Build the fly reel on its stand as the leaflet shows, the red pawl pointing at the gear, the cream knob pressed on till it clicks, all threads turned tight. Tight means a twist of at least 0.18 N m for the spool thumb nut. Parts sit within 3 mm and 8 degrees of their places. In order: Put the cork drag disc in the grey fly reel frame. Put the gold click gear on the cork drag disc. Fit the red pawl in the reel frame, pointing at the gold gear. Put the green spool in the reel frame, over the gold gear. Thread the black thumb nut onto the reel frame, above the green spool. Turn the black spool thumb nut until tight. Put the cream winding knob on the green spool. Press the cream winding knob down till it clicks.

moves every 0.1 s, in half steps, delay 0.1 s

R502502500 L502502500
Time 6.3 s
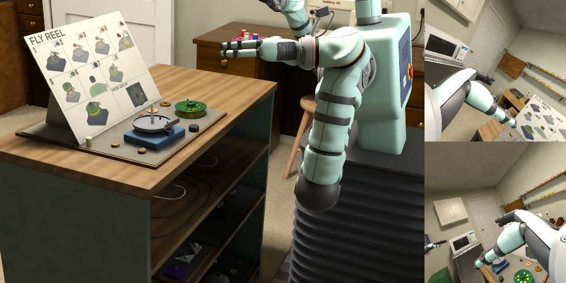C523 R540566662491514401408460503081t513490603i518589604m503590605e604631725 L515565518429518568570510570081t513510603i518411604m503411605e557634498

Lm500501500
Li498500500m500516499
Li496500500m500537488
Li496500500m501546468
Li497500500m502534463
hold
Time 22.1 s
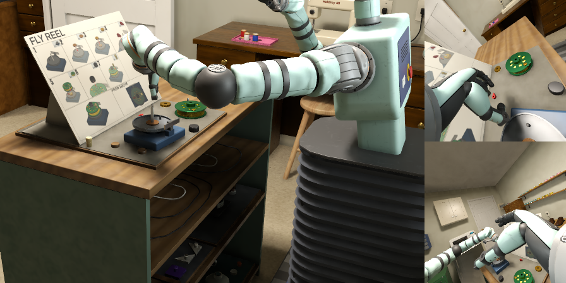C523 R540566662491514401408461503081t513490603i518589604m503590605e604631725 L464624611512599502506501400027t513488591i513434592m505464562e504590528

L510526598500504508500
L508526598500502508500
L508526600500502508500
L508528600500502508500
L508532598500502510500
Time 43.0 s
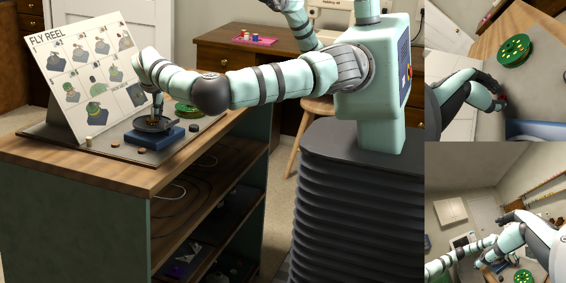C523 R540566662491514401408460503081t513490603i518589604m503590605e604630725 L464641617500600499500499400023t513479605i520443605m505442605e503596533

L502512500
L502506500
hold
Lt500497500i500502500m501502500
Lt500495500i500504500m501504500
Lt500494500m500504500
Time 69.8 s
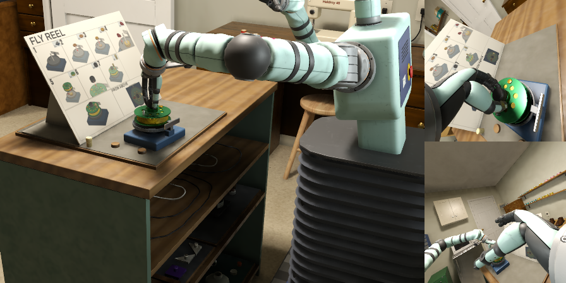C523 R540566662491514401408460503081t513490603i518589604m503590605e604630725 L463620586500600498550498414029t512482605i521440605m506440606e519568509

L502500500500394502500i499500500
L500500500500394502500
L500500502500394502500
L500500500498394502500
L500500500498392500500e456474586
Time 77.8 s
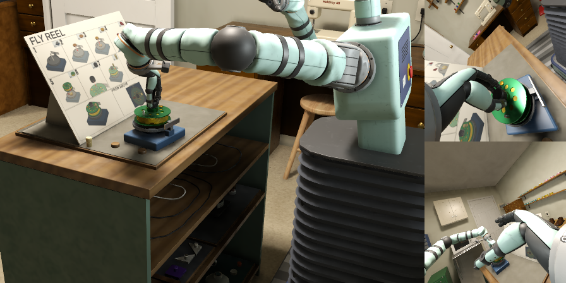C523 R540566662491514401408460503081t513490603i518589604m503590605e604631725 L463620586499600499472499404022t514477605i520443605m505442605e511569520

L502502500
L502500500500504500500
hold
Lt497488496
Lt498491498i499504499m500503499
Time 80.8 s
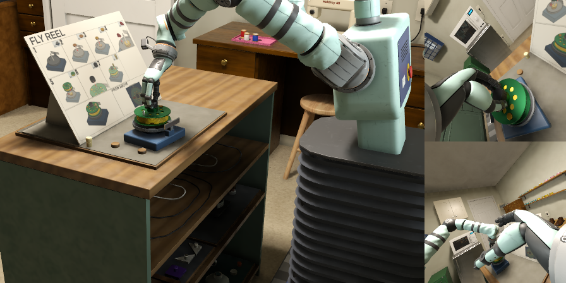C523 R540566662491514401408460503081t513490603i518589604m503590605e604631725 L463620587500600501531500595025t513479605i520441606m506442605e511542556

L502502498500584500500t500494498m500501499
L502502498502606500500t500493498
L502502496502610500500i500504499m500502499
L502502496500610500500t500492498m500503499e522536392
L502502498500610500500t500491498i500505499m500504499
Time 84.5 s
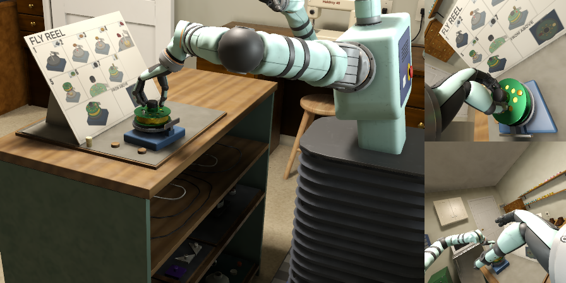C523 R540566662491514401408460503081t513490603i518589604m503590605e604631725 L464620586501600501600499498032t513483605i520438605m505438605e514566516

L502500500498390500500e462464596
L502500500496398500500
L504500502496420500500e486450588
L506502502498438498500e508416594
L504500498498444498500e526398606
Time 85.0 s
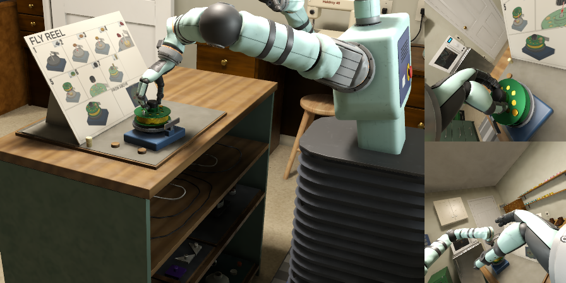C523 R540566662491514401408460503081t513490603i518589604m503590605e604631725 L463620587500600500561500579033t513483605i520438605m505438605e506558538

L500494496498452502500t500495500i500504500m500504500e528422596
L500496496498474502500t500494500i500505500m500505500
L500500496500490500500m500505500e506488522
Lt500499500i499501500m500500499
L502502496500516500500t500495498i499502499m500501499
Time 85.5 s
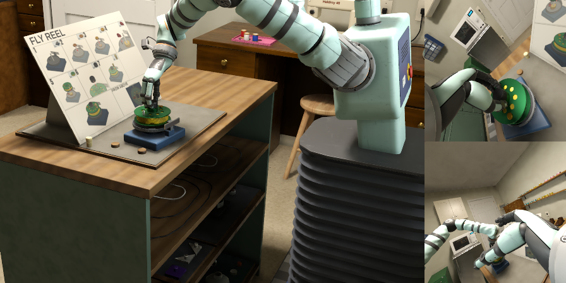C523 R540566662491514401408460503081t513490603i518589604m503590605e604631725 L463620587500600500531500595025t513479605i521441605m505442605e511542556

L502502498498560500500t501490497i499503499m500503499
L502502498500596500500i500504499
L502502496502608500500t500490498i500505499m500504499
L502502496502610500500
L500502498500612500500t500490498i499505499m500505499
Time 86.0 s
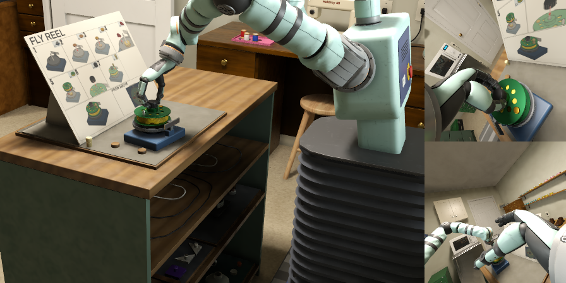C523 R540566662491514401408460503081t513490603i518589604m503590605e604631725 L464620587500600500580500560023t513478604i520443605m505442605e512544540

L500502498500612500500t500489497i499506499
L502502498502612500500
L502502498502610500500e534530432
L502502498502604500500
L502502498502598500500
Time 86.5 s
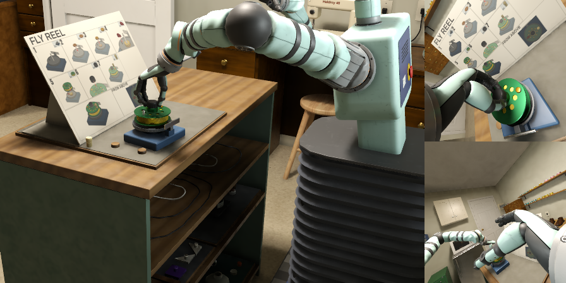C523 R540566662491514401408460503081t513490603i518589604m503590605e604631725 L464620587501600499592499461022t513477604i520443605m505443605e519555515

L500502498502598502500e496530488
L500502498502600500500
L500502500502604500500
L500500500502608500500t498490498m500506498
L502500500502602500500
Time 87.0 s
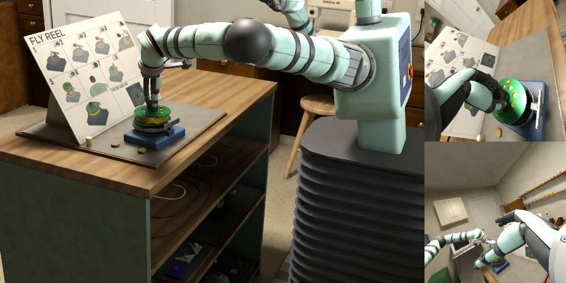C523 R540566662491514401408460503081t513490603i518589604m503590605e604630725 L463620586500600499522499403022t514477604i520443605m505443605e517563513

L502500504502594498500e450558554
L502500502500578498500e456580546
L502502498500542500500e474556528
L502502500500512500500
hold
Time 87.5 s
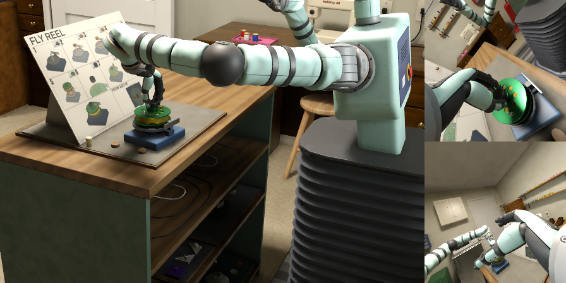C523 R540566662491514401408460503081t513490603i518589604m503590605e604630725 L463620586500600500451500413022t514478605i520443605m505443605e507577523

L502500500
Lt499493498i499503499m500503499
Lt500498500i500501500m500501500
L502500500500484500500t500501500i500499500m500499500
L502502500500442500500t500502500i500499500m500499500
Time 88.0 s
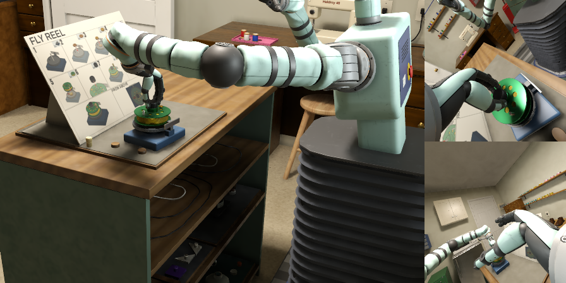C523 R540566662491514401408460503081t513490603i518589604m503590605e604630725 L463620586500600500450500413023t514478605i520443605m505443605e507577524

L504502498500406500500t500502500i500498500m500498500
L504500498500394500500t500502500i500498500m500497500
L504500498500390500500t500503500i500497500m500497500
L502500500500390502500
L502500502502392502500
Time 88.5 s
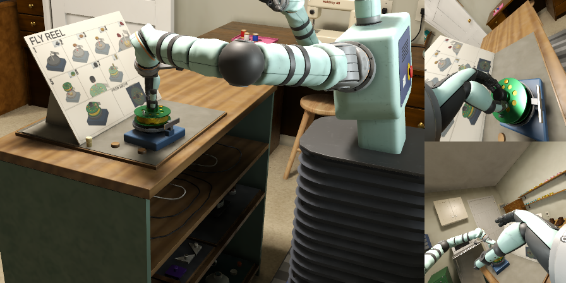C523 R540566662491514401408460503081t513490603i518589604m503590605e604630725 L463620586501600499528498404030t513482605i520440605m505439605e517571511

L504502502502392500500
L502502502500390500500
L500500500500388502500t499500500
L500498500500388502500e460486556
L500500500498390502500
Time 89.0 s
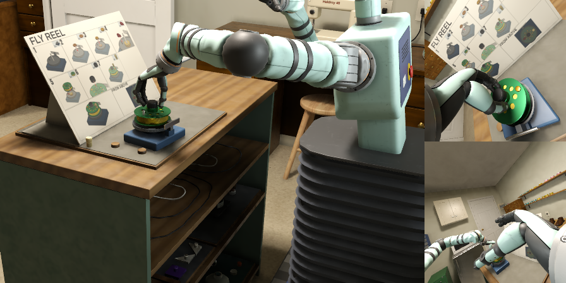C523 R540566662491514401408460503081t513490603i518589604m503590605e604630725 L464620586501600500597499475032t513483605i520438605m505438605e517567512

L502500500498390502500
L502500500498390500500
L502500500496398500500
L504502502496418500500e486446588
L506504502498436498500e508410596
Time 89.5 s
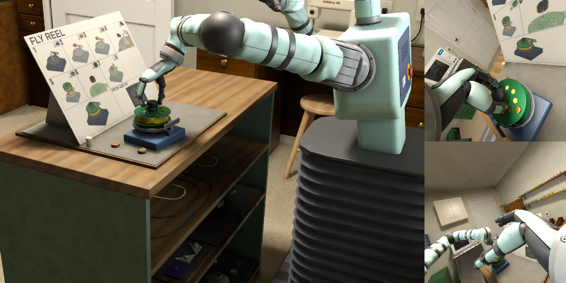C523 R540566662491514401408460503081t513490603i518589604m503590605e604630725 L463620587500600501572499569032t512483605i520438605m505438605e506562533

L504500498498444498500e526394610
L500494496498450500500t500495500i500504500m500504500e528420596
L498494496498470502500t500494500i500505500m500505500e518460556
Li500505500m500505500
L502502496500498500500t500497499i499501499m500500499
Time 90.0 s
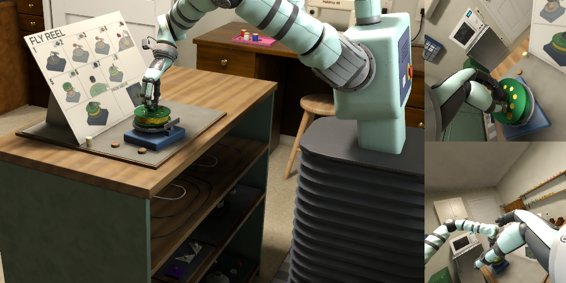C523 R540566662491514401408460503081t513490603i518589604m503590605e604630725 L463620587500600500532500595026t513480605i521441606m505441605e510542556

L502502496500512500500t501493498i499502499m500502499
L502502498500554500500t501488497i499504499m500503499
L502502498500592500500t501490497
L502502496500608500500t500490497m500504498
L502502496500612500500i499505499m500505498
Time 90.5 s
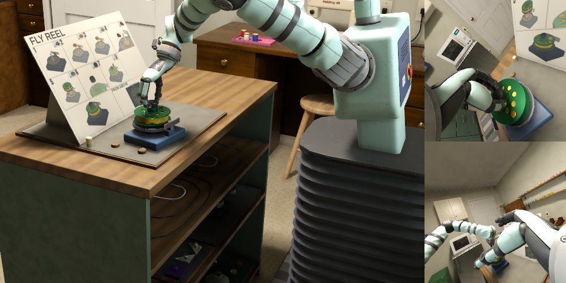C523 R540566662491514401408460503081t513490603i518589604m503590605e604630725 L464620587500600500564500577023t513477604i520442605m505442605e511543546

L500500496500612500500t499489498i499506499m500506499
L500500498502612500500m500505499e532542398
L502500498502610500500
L502502498502610500500
L502502498502604500500
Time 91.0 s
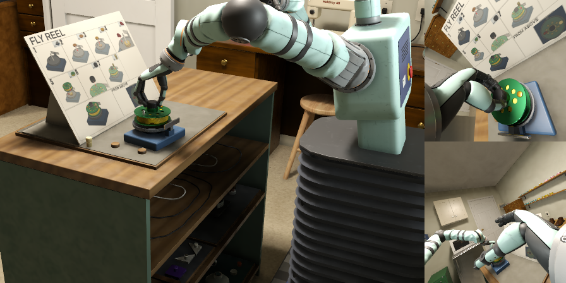C523 R540566662491514401408460503081t513490603i518589604m503590605e604631725 L464620587501600499599499483022t513478605i520443605m505443605e518553518

L500502498502600500500
L500502498500598500500
L500500498502598502500e482536502
L500502500502604500500
L500502500502608498500
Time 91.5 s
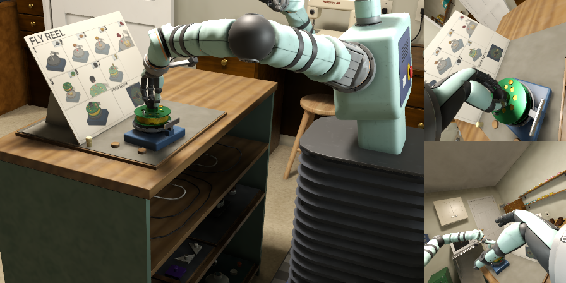C523 R540566662491514401408460503081t513490603i518589604m503590605e604631725 L464620586500600498544498410022t513477605i520443605m505443605e519561512

L500500500504604500500
Re496496502 L502500502502596500500t498489497i500505499e450550552
L502500502500580500500e454578548
L502500500502546498500
hold
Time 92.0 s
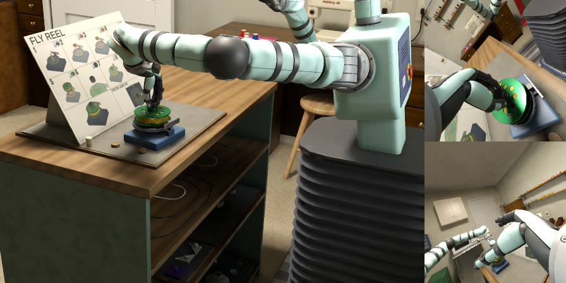C523 R540566662491514401408461503081t513490603i518589604m503590605e604630725 L463620586499600500456499410022t514477605i520443605m505443605e508575522

hold
hold
hold
Lt497490497
L504498502
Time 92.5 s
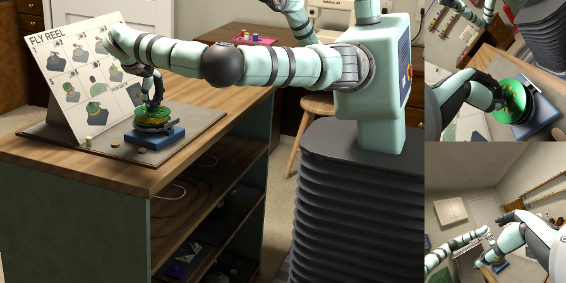C523 R540566662491514401408460503081t513490603i518589604m503590605e604630725 L463620586500600500450500413022t513477605i521443605m505442605e507577524

hold
hold
Lt499492498i499503499m500504499
L504498502500492500500t500498500i500501500m500501500
L504498502498452500500t500501500i500499500m500499500
L502500502498412500500t500501500i500498500m500498500
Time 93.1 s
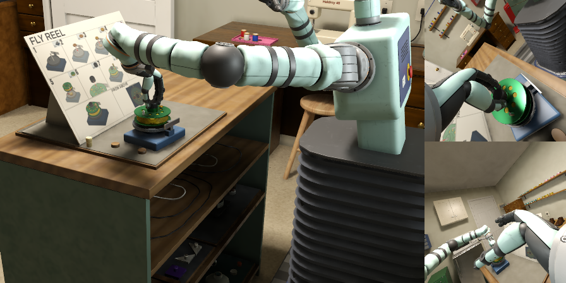C523 R540566662491514401408460503081t513490603i518589604m503590605e604630725 L463620586500600500452500412023t513478605i520443605m505442605e507577523

L504500500500394502500t500501500i500498500m500498500
L504500500500390502500t500501500i500497500m500497500
L504500500502390502500t500503500i500497500m500497500
L502502502502398502500t500496500i499504500m500503500
L502500502502436500500t501494499i499503500m500502500
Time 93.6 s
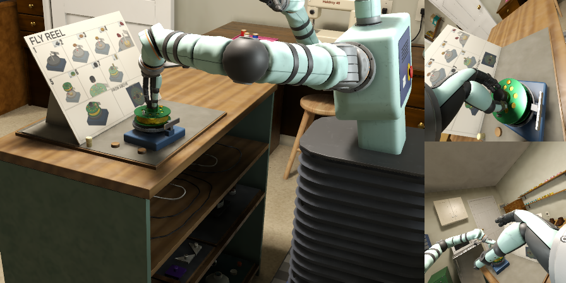C523 R540566662491514401408460503081t513490603i518589604m503590605e604630725 L464619586500600499544499410030t512481605i520439606m505439605e519570509

L500500500502476500500t501490498i499504499m500504499
L500502500500494500500t502487496i500504498m500504498
L502500500500506500500t502486496i500505498m500504498
L502500500500546500500t501487497
L502500502500586500500t501488497i499505499
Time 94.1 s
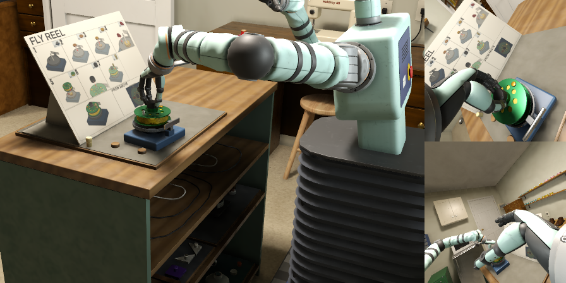C523 R540566662491514401408460503081t513490603i518589604m503590605e604630725 L464619586500600500567500425023t513478604i520442605m505442604e520568508

L502500502500606500500
L502500502500610500500
L502500502502612500500t499489497
L504500504502606500500e450522572
L504500504500566500500
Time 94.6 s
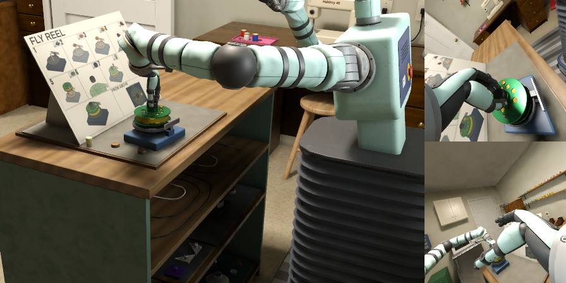C523 R540566662491514401408460503081t513490603i518589604m503590605e604630725 L463620586500600500479500402022t515477604i520442605m505443604e511576517

L504500502500524500500t496489497
hold
Lt493489497
Lt495492498i500503500m500502500
L502500502498500500500t499497500i500501500m500501500
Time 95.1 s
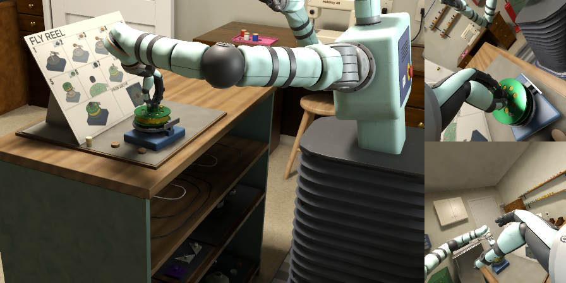C523 R540566661491514401408460503081t513490603i518589604m503590605e604630725 L463620586500600501452501412022t516477604i520443605m505442604e507577523

L502500502498490500500t501500500i500499500m500500499
L502500502498452500500t501501500i500498500m500499500
L504500500500412500500t500501500i500498500m500498500
L504500500500394502500t499501500i500497500m500497501
L504500500500392502500i500499500m500499500
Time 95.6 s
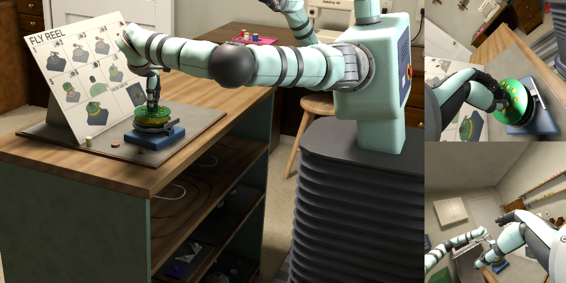C523 R540566662491514401408460503081t513490603i518589604m503590605e604630725 L463620587500600499496499400027t517480605i520441605m505441604e512575516

L504502500502392500500
L502500502502398500500t496496500i500502501m501501501
L502500502502436502500i500504500m501503501
L502500500502476502500t497499500i500505500m500504501
L502502498500494500500t499496499i500501500m500500499
